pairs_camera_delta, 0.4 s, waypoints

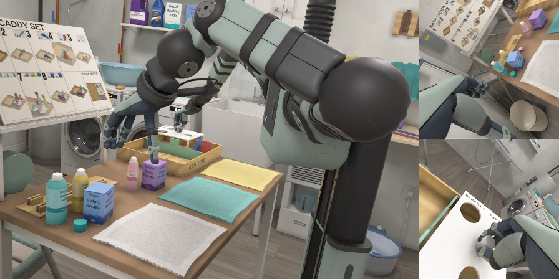R -133 -45 1599, -18 96 22, -74 -28 61, 0, tips 13 31 103, 22 48 106, 4 38 103, -9 36 47. L -130 19 638, -12 96 25, 77 25 -59, 81, tips 13 10 103, 18 -89 104, 3 -89 105, -11 -90 102. Base. Camera 480, 12 -96 -25

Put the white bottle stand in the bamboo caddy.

R: position x=-1 y=+7 z=+2 thumb thumb_x=+7 thumb_y=+30 thumb_z=-17 index index_x=-9 index_y=-30 index_z=-18 middle middle_x=+0 middle_y=-1 middle_z=+0 ring ring_x=+0 ring_y=+0 ring_z=+0 | L: position x=+0 y=+0 z=+0 rotation rx=+0.1 ry=+0.0 rz=+0.0 | base forward=+0 left=+0 turn_left=+0.0
